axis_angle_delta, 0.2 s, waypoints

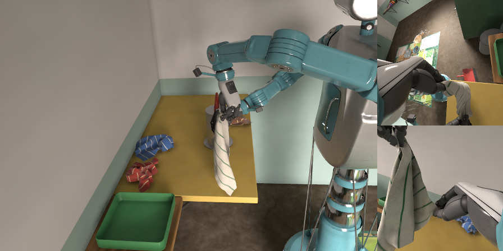R 531 -13 221, 40 51 -76, 89 -2 46, 0, tips 14 39 125, 23 49 125, 4 47 125. L 490 103 350, 22 -24 -95, 63 -70 33, 0, tips 12 -41 125, 24 -46 124, 4 -50 127. Base. Camera 447 1077 865, 15 -86 -48, -99 -13 -8

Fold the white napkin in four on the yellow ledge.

right position: -0.3 -0.8 0.4; rotation: -0.84 -0.46 -0.30 3.4; gripper: 0.0; thumb: 0.3 1.8 -0.7; index: -0.3 -1.3 -0.6; middle: 0.0 -0.5 -0.3
left position: 0.0 0.1 -0.3; rotation: 0.00 0.00 -1.00 8.5; thumb: 0.5 -1.8 -0.7; index: -0.4 0.9 -0.4; middle: 0.1 0.8 -0.4
base: 0.0 0.0 0.0
